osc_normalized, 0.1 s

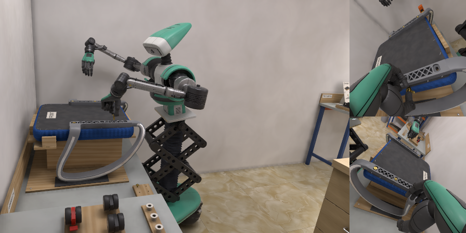R 470 -369 420, -1 0 -100, 16 99 0, 56, tips 15 12 124, 21 82 125, 4 82 125, -13 83 121, -28 84 110. L 411 270 321, 0 0 -100, -30 95 0, 3, tips 18 -32 106, 18 -58 108, 7 -43 71, -10 -41 62, -22 -39 57. Base. Camera 612 1533 739, -37 -88 -30, -93 35 10

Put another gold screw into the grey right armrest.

[0.000, 0.000, 0.000, 0.000, 0.000, 0.000, -0.17, 0.000, 0.000, 0.000, 0.000, 0.000, 0.000, 0.000, 0.000, 0.000, 0.000, 0.000, 0.000, 0.000, 0.000, 0.000, 0.073, -0.079, -0.015, 0.001, 0.000, 0.016, 0.96, 0.000, 0.000, 0.000, 0.000, 0.000, 0.000, 0.000, 0.000, 0.000, 0.000, 0.000, 0.000, 0.000, 0.000, 0.000, 0.000, 0.000, 0.000]
